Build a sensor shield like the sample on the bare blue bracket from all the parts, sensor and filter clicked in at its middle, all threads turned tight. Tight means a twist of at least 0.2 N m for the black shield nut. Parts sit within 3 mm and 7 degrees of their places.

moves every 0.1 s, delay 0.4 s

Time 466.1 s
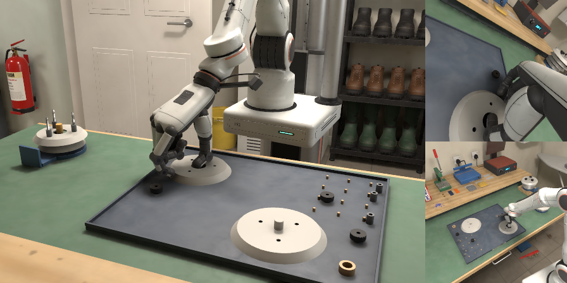C521 R481609475498600498423497436030t523531657i523603658m509562605r486557594l470555585e534478573

Rt501508498i501491498
Rt501512498i501488499
Ri501489500
Rt499498501i500499499r500500499
Rt500499499i501497496m500500496r500500496l500501497
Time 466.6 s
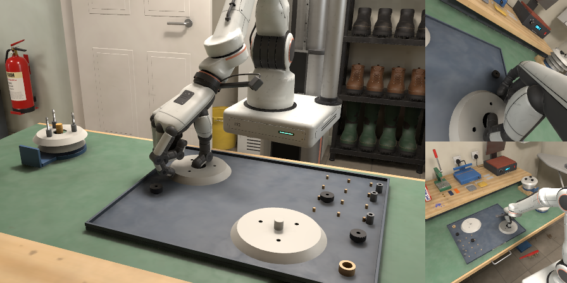C521 R481609475497600498423497436025t523534655i523599657m509562605r486557594l470555585e534478573

Rt500500499l501500496
Rt501504498i501494499m500500495r500500496l501501496
Ri501495500m500500495r500500496l501501496
Rr500500496
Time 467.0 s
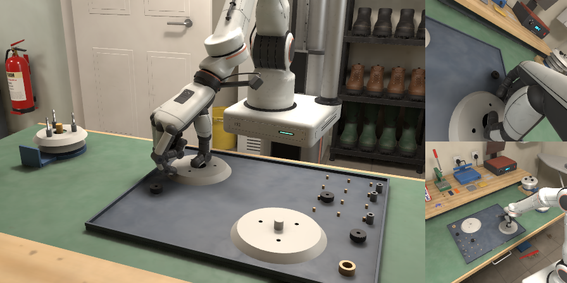C521 R481609474497600498423496436023t523535656i524596656m509562604r486557593l470555584e534478573

Rm500500496r500501496l500501497
R500501501m500500496r500501497l500501497
Rr500501497
R500500501
